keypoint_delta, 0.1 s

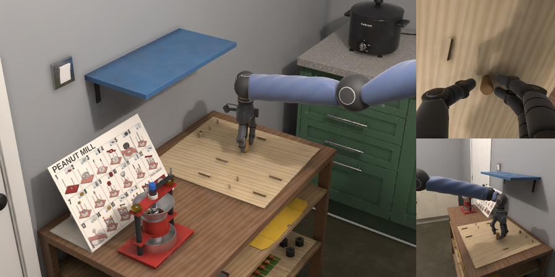R 129 1282 2141, 1 100 -2, 30 1 95, 39, tips 0 -32 177, 15 30 178, -15 30 178. Base. Camera 2129, -1 51 86, 100 1 0

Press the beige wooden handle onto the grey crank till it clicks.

R500499500499500496502500504t500501500i500500500m500500500 B500500500
